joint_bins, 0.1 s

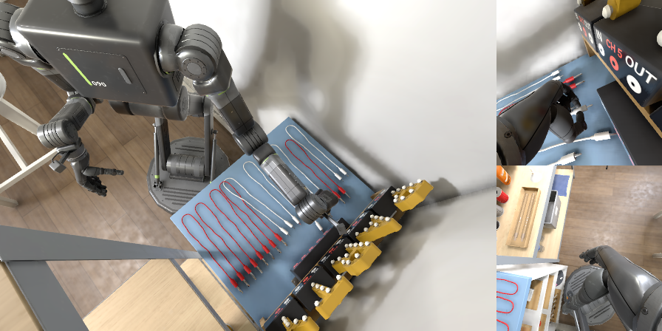R joints -15 8 -19 141 5 -100 90, 263 -88 122, 4 69 -72, 53 -62 -58, 96, tips 15 -12 123, 21 106 124, 4 106 125, -13 107 122, -28 104 102. L joints 8 23 40 76 -24 -91 102, 250 677 24, 18 16 -97, 79 -61 4, 1, tips 18 -35 106, 19 -56 108, 6 -45 63, -10 -42 56, -22 -41 51. Torso joints 363. Base. Camera 449 380 940, -35 -1 -94, -11 99 3

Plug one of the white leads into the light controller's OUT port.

128 128 128 128 128 128 128 255 128 128 128 128 128 128 128 128 128 128 128 128 128 128 128 130 128 129 125 129 130 129 0 128 128 128 128 128 128 128 128 128 128 128 128 128 128 128 128 128 128 128
